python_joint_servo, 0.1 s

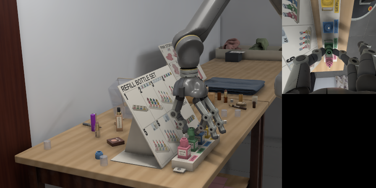R joints -42 34 11 106 -19 49 -132, 385 413 108, -4 0 -100, -100 9 4, 20, tips 0 -23 175, 30 98 176, 0 20 178, -30 95 176. Torso joints 748. Base. Camera -64 1630 543, 45 -86 -24, -89 -46 -3
arm.servo_j([-0.731, 0.587, 0.193, 1.851, -0.332, 0.858, -2.307])
arm.gripper.move(0.020)
arm.move_thumb(0.000, -0.023, 0.175)
arm.move_index(0.030, 0.098, 0.176)
arm.move_middle(0.000, 0.020, 0.178)
arm.move_ring(-0.030, 0.095, 0.176)
torso.move(0.748)
base.move(0.000, 0.000, 0.000)

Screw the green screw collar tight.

arm.servo_j([-0.754, 0.585, 0.160, 1.855, -0.298, 0.846, -2.174])
arm.gripper.move(0.005)
arm.move_thumb(0.000, 0.000, 0.165)
arm.move_index(0.030, 0.098, 0.175)
arm.move_middle(0.000, -0.016, 0.160)
